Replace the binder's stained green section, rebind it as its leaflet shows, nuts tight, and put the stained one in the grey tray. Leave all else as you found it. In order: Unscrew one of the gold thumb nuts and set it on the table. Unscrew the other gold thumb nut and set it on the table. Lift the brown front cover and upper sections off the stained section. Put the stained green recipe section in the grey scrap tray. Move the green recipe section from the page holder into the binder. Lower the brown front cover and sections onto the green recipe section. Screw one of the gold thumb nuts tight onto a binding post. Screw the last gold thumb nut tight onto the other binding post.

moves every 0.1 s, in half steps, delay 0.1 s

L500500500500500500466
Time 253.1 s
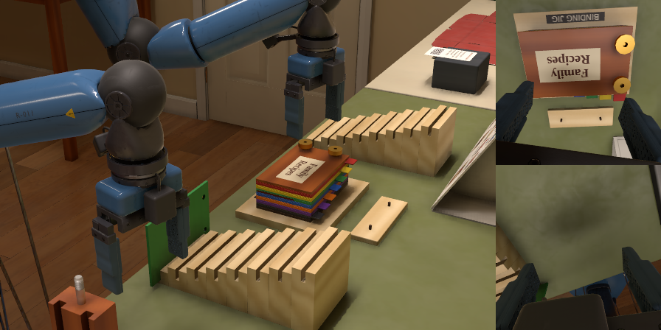C526 R465630445500600500431500427094e389582467 L525625544500600500569500573094e450591555

R506496507498498499500 L503500505500526500500
R512492518495496495500 L509498512500564500500
R518488523494494491500 L514498517500586500500
R518488524492494492500 L517500519500594500500
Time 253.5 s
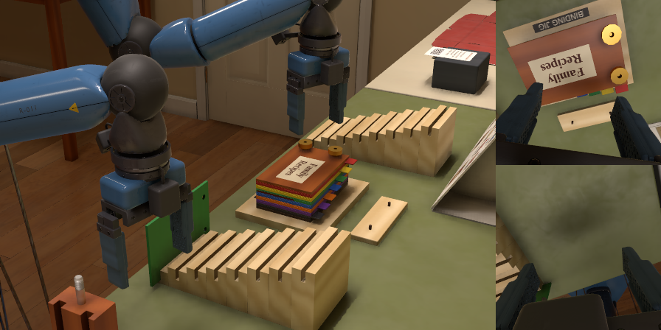C526 R467629447503600498433500426094e389583469 L527625546500600500588500547068e451591556

R518488524492494492500 L517498519500594500500
R518488524494492491500 L515498519500594500500
R518488523494492493500 L515498519500594500500
R518486523494494491500 L514498517500594500500
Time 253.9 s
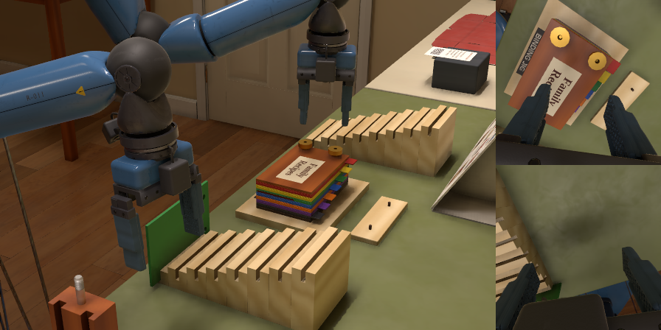C526 R471627453509599492437500422094e389583472 L530625550500600500597500477060e454590557

R516484525494494491500 L516498517500594498500
R514486525494494491500 L515500519500594498500
R516486525494494491500 L513498521500594500500
R514486525494494493500 L513496521500594500500
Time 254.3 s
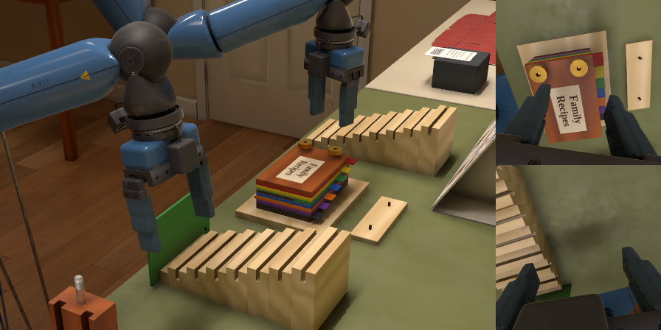C526 R475623458516598488441500420094e389584475 L534625554500600500558500418060e457588558

R510490518497496495500 L510498514500570500500
R504496507 L503500505500530500500
hold
hold
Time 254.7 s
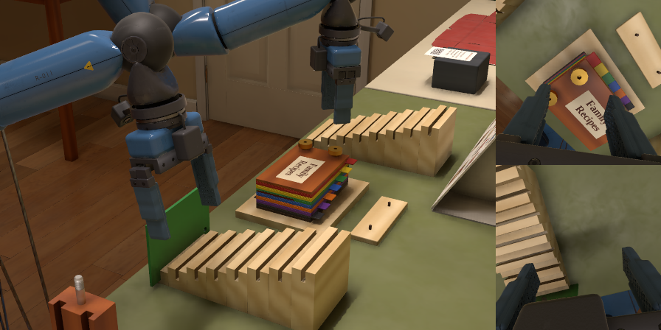C526 R477622461520597486442500418094e388584477 L536624557500600500520500402060e459587559

hold
hold
L500500498
R497500497 L501500494500502500500 B500500502
R494500493 L500500490 B501501504
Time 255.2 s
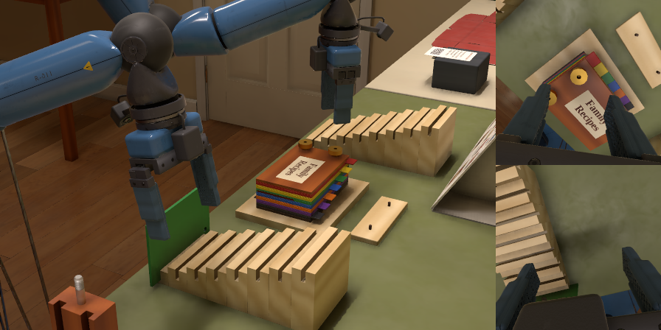C526 R477622461519597486442500418094e388584477 L536624556500600500521500402060e459587559

R491498490500502500500 L497498488500502500500 B501502505
R489498488500504500500 L498498484500502500500 B501502506
R487500487500504498500 L497500480500504500500 B501502508
R484500483500504498500 L496500474500504500500 B502502510
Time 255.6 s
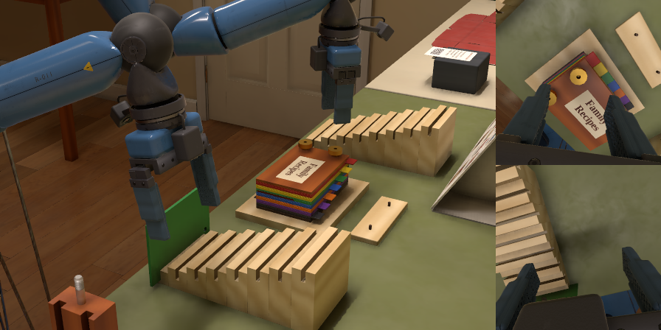C526 R477622461519597487443500418094e389585477 L536624556500600500521500402060e459587560

R480500478498504500500 L495500470500504500500 B502503511
R478500476499506502500 L496498466500506500500 B502503512
R478500476500506500500 L496500464500506500500 B502503514
R475498473500506500500 L495500462500506500500 B502504515
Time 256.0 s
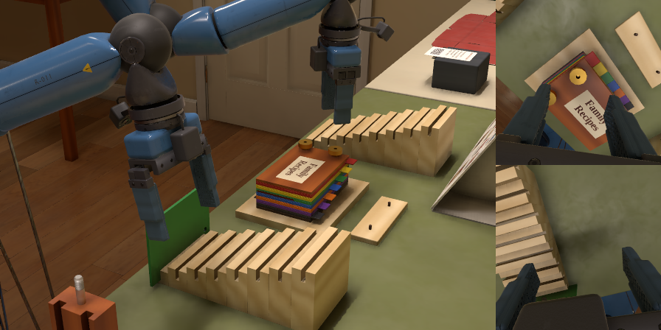C526 R477622461520597486442500418094e389587477 L536624556500600500520500402060e459587561

R473500472500506500500 L494500456500506500500 B503505516
R470500470500508500500 L493498454500506500500 B503504518
R467500467500508500500 L495500452500508500500 B503504519
R467500465500508500500 L494500448500508500500 B503505520
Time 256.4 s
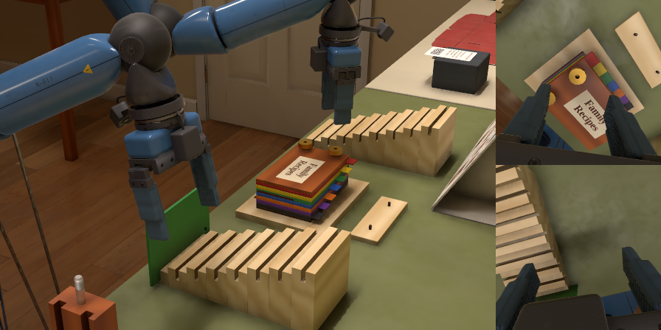C526 R477622461520597486442500418094e389590477 L536624556500600500521500402060e459587563

R466500463500508500500 L491498447500508500500 B503506520
R465500463500508500500 L491500447498508500500 B503506521
R463498464500510502500 L493500444498510500500 B504505522
R462498462499510502500 L492500442500510500500 B504505523
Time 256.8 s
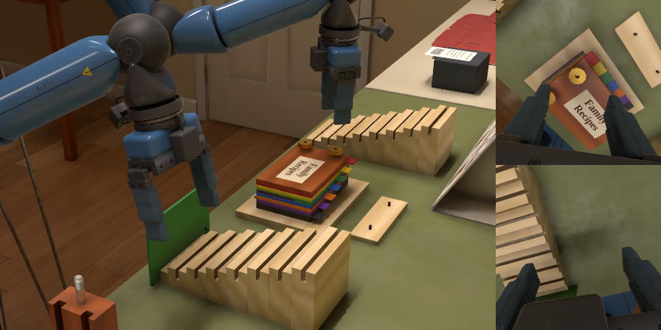C526 R477622461520597486442501418094e390592478 L536624556500600500520500402060e459587565

R461500458498510500500 L491500438500510500500 B504506523
R461502458500510500500 L491500438500510500500 B504506523
R460500460500508500500 L491498438500508498500 B504506524
R460498460500508500500 L491498438498508499500 B503506524
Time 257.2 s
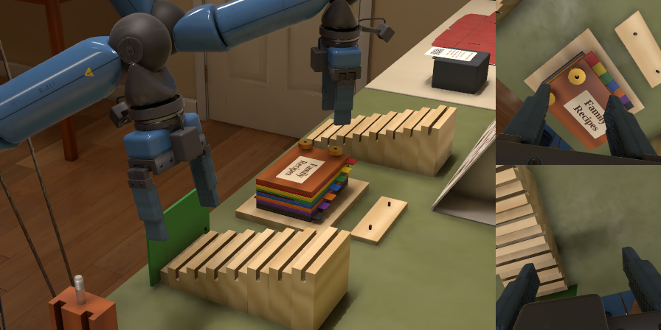C526 R477622461520597486442500419094e391595478 L536625555500600501520501402060e460587568

R459500458500510500500 L491498438498510500500 B503506524
R461500458500510500500 L491498438500510500500 B504506524
R459500458500510500500 L490500439500510500500 B504506524
R461500458498510500500 L492500440500510500500 B504506524
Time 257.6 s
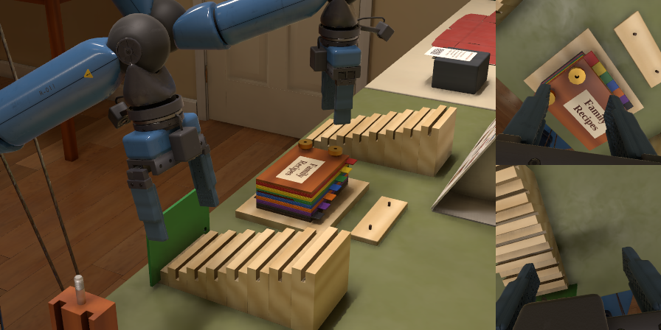C526 R477622461520597487443501418094e392597479 L536624556500600500520500402060e460587571

R462500460498510500500 L492500440500510500500 B504506523
R462500462500510500500 L492498442500508500500 B504506522
R465500463500508502500 L493498444498508500500 B503506522
R465498463500508502500 L493498446498508500500 B503506521
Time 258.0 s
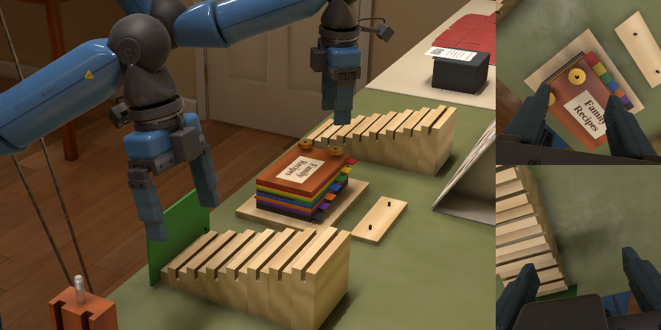C526 R477622461520597486442501418094e393598481 L536624556500600501520501402060e461586573

R465498465500508500500 L492500448500508500500 B503505520
R467500467498508500500 L492500450500508500500 B503505519
R470500468498508500500 L493500452500508500500 B503504519
R472500470500508500500 L493498454500508500500 B503504518
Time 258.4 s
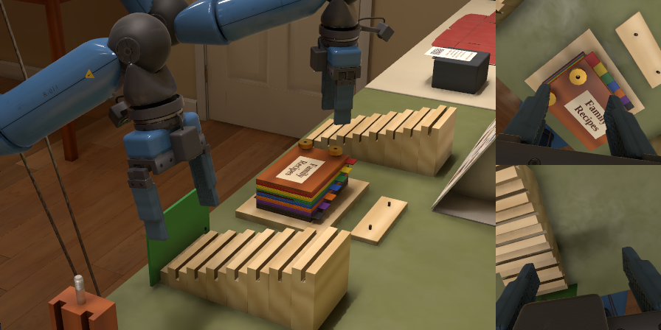C526 R477622461520597486442500418094e394599483 L536624556500600500520500402060e461585576

R473500472500506500500 L494498458500506500500 B503504516
R475500473500506500500 L495500462500506500500 B503504515
R478500478500506500500 L496500466498506500500 B502504514
R479500480500506500500 L496500468498504500500 B502503512
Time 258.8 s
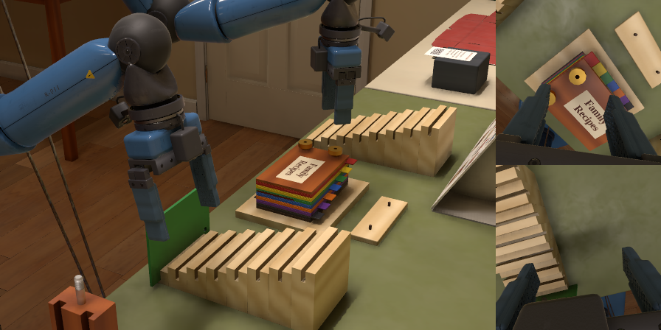C526 R477622461520597486442500418094e395600485 L536624556500600501520501402060e461584577

R481498482 L495500472500504500500 B502503510
R484498483498504500500 L496498476 B501502509
R488500484 L497498478500502498500 B501502508
R489500488500502500500 L496498484500504498500 B501501506
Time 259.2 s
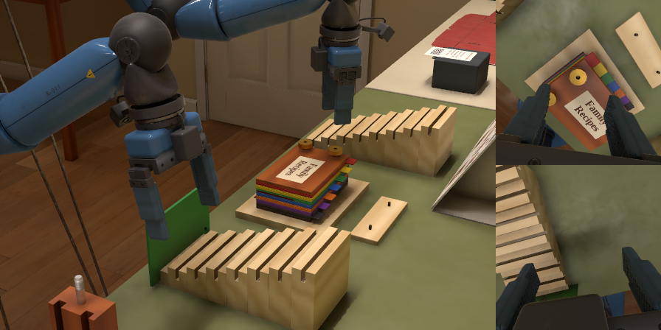C526 R477622461520597486442500418094e396600487 L536624556499600500520500402060e462584579

R492500494 L498500490 B501501505
R495500497 L501500494
hold
R500500498500502500500 L500498498
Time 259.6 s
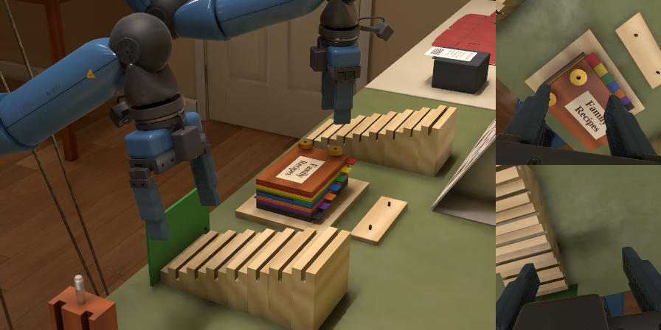C526 R477622461520597486443500418094e396600488 L536624556500600500520500402060e461584579

hold
hold
hold
L500534502500516500475
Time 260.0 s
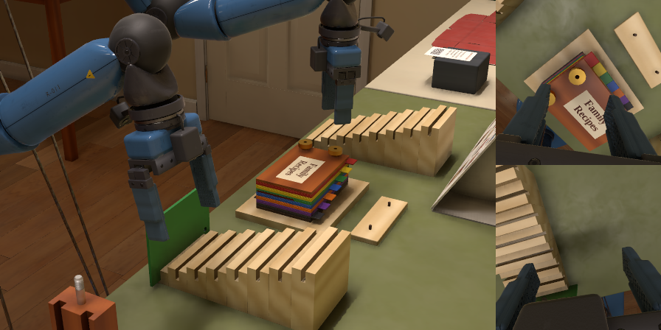C526 R477622461520597486442500419094e396600488 L536624556500600500520500402060e461584579

L501566504500532500500
L501574504500534500500
L500566502500528500500
L500550502500516500500
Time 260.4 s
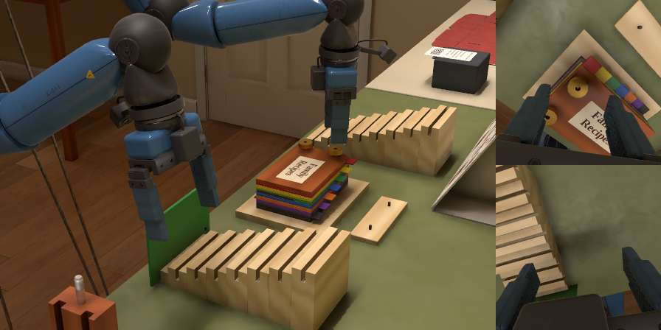C526 R477622461520597486442500419094e396600488 L536635556500600500502500400060e460584580

L500530502500506500470
L500512500
L498504500
hold
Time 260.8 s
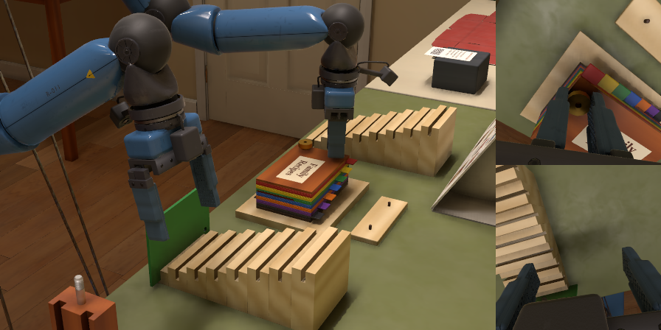C526 R477622461520597486442500419094e396600488 L536643556500600500494500400023e460584580

L498504500500492500492
L498504500500450500500
L498504500500404500500
L500504500500384500500
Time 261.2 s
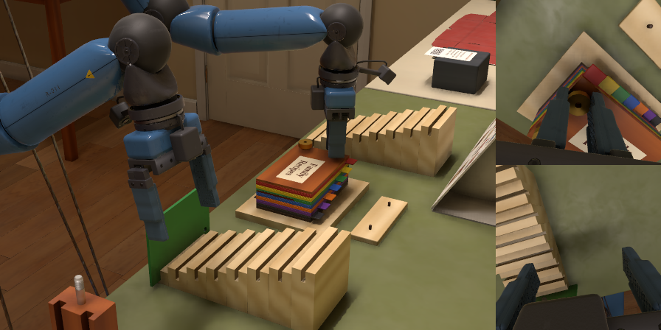C526 R477622461520597486442500419094e396600487 L536643556500600500510500400023e460585580

L500504500500380500500
L500504500500380500500
L500504500500382500500
L500504500500382500500
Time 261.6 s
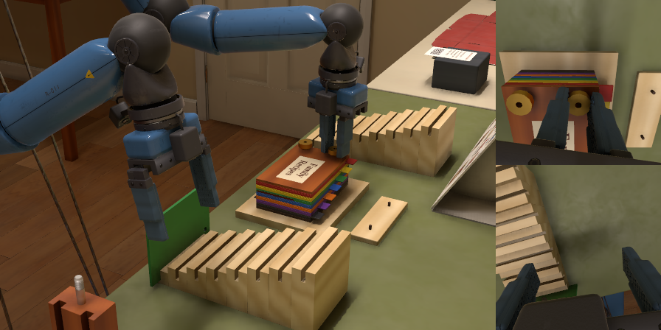C526 R477622461520597486442500419094e396600488 L536643556500600500583500445023e460585580

L498504500500380500500
L498504500500382500500
L500504500500382500500
L500504500500380500500
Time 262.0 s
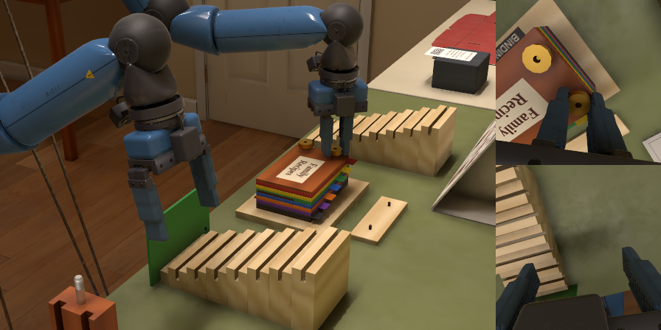C526 R477622461520597486442500419094e396600487 L536643556500600500595500530023e460585580

L498504500500380500500
L498504500500382500500
L498504500500382500500
L498504500500382500500
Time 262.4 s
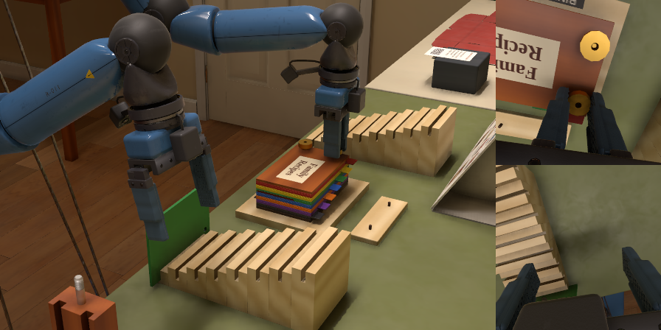C526 R477622461520597486442500419094e396600488 L536643556500600500536500593023e460585580

L498504500500382500500
L498504500500380500500
L498504500500380500500
L498504500500382500500
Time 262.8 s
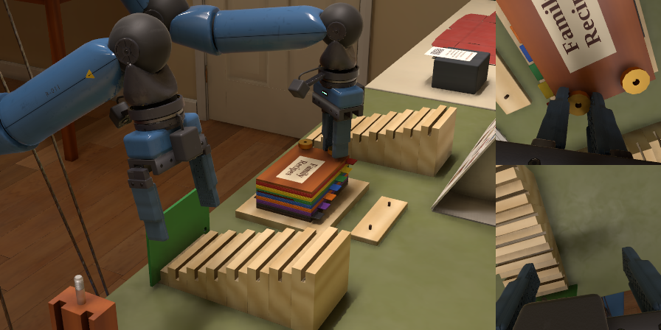C526 R477622461520597486442500419094e396600488 L536643556501600500449500586023e460585580

L498504500500382500500
L498504500498382500500
L498504500498382500500
L498504500500380502500
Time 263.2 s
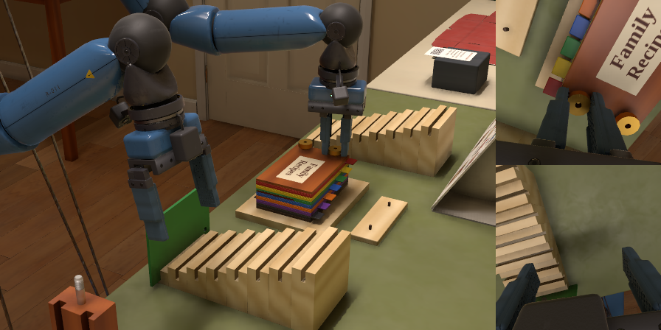C526 R477622461520597486442500419094e396600488 L536643556501600500401501515023e460585580

L500504500500380502500
L498504500500382500500
L498504500500390500514
L498504500500430500512
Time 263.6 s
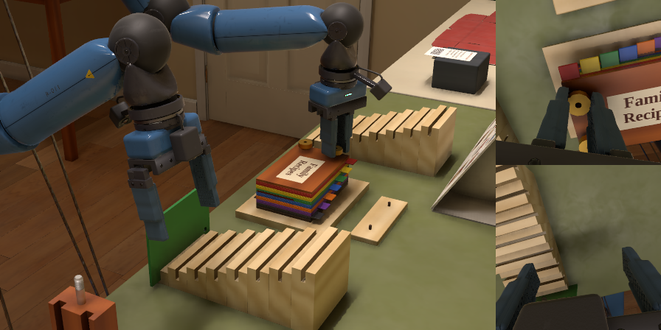C526 R477622461520597486442500419094e396600488 L536643556500600500427500432023e460585580

hold
hold
hold
hold
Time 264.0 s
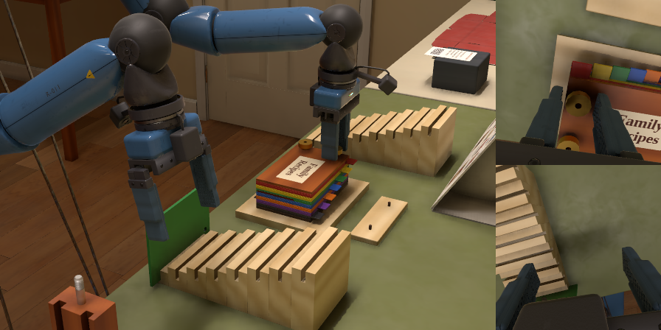C526 R477622461520597486442500419094e396600487 L536643557500600500451500413035e460585580

hold
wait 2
L500498500500548500500
L500500500500598500500
L500500500500616500500
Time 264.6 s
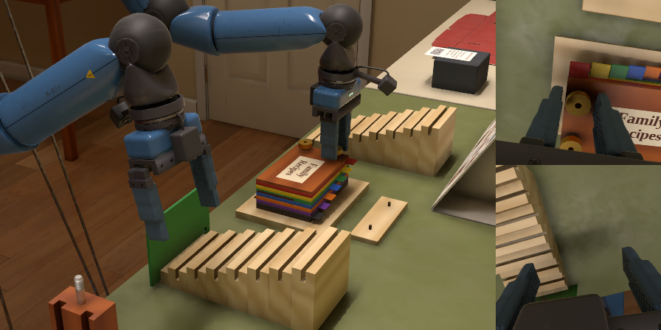C526 R477622461520597486442500419094e396600488 L536643557500600500438500421035e460585580

L500500500500618500500
L500498500500616500500
L500500500500616500500
L500500500500618500500
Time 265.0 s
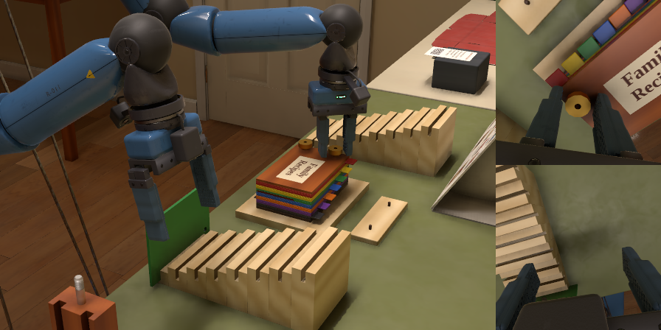C526 R477622461520597486442500419094e396600488 L536643556500600500400500498035e459585580

L500500500500618502500
L500498500500616502500
L500498500500616500500
L498500500500616500500
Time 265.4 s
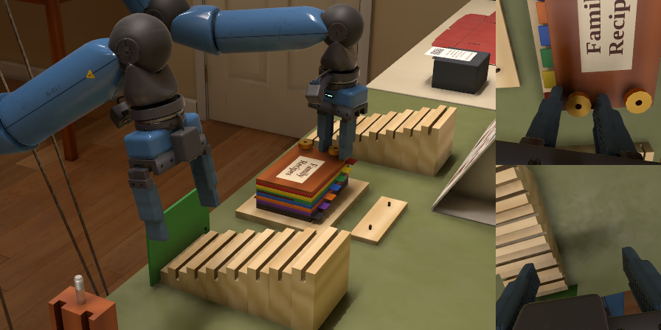C526 R477622461520597486442500419094e396600488 L536643556500600500436500577035e460585580

L498500500500618500500
L500500500500618500500
L500500500500616500500
L500500500500616500500
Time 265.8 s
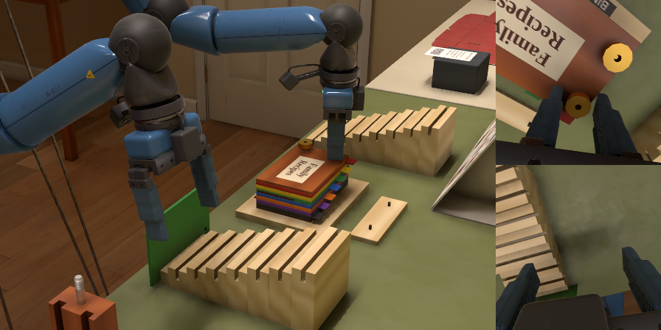C526 R477622461520597486442500419094e396600488 L536643556500600500521500598035e460585580

L500500500500618500500
L500500500500618500500
L500498500500616500500
L500498500500616500500
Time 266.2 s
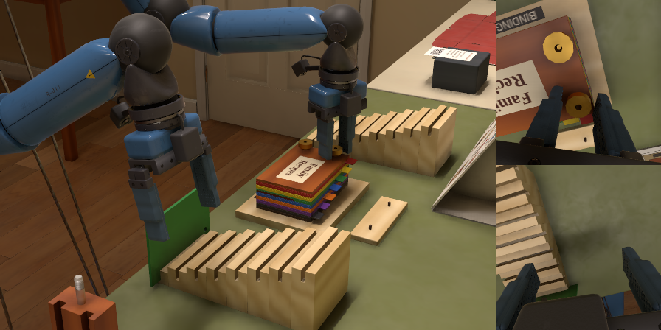C526 R477622461520597486442500419094e396600488 L536643556500600500590500545035e460585580

L500498500500618500500
L500500500500616500500
L498500500500616500500
L498500500500616500500
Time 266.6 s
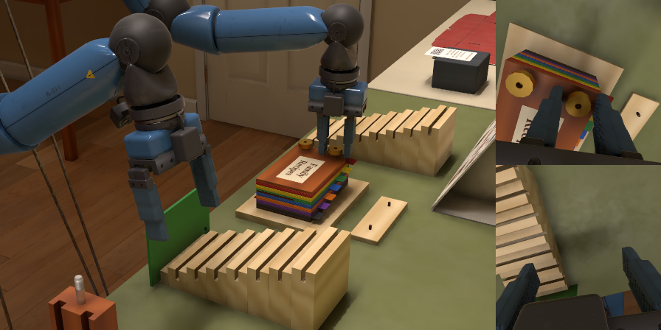C526 R477622461520597486442500419094e396600488 L536643556500600500586500448035e460585580

L500500500500610500482
L500500500500568500500
L500498500500522500500
hold
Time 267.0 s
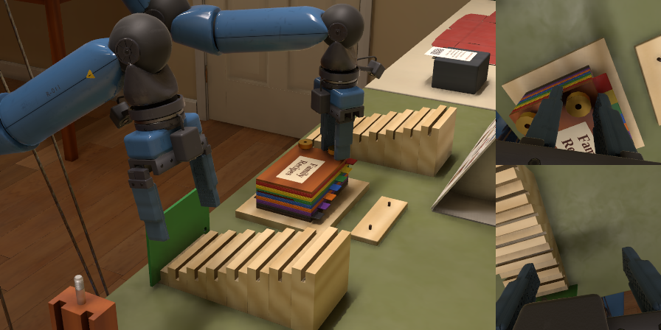C526 R477622461520597486442500419094e396600488 L536643556500600500539500408035e460585580

hold
hold
L500500500500492500500
L500500500500450500500
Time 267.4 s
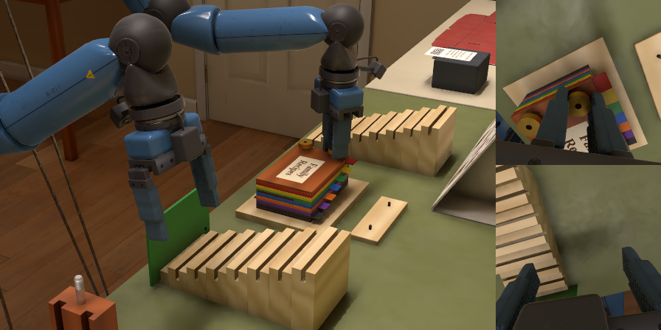C526 R477622461520597486442500419094e396600488 L536643556500600500538500408024e460585580

L500500500500406500490
L500500500500388500500
L500500500500384500500
L500500500500382500500
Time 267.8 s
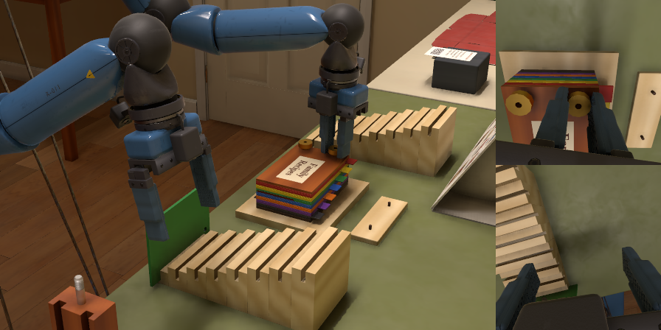C526 R477622461520597486442500419094e396600488 L536643556499600500583500445024e460584580

L500500500500382500500
L498500500500384500500
L498500500502384500500
L500500500500382500500
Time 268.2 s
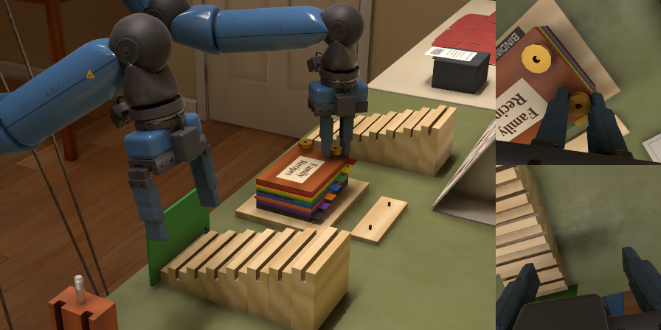C526 R477622461520597486442500419094e396600488 L536643556500600499595500531024e460585580

L500500500500382500500
L500500500500384500500
L500500500500384500500
L500500500500384500500
